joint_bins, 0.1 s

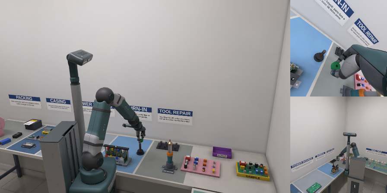R joints -65 18 120 5 0, 264 476 178, 0 0 -100, 42 91 0, 16, tips 16 24 124, 16 65 126, 6 45 63. Torso joints 589. Base. Camera 448 -992 969, -9 95 -29, 100 9 -3

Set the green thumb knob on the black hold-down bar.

128 128 128 128 128 1 128 128 128 128 128 128 128 128 128 128 104 128 125
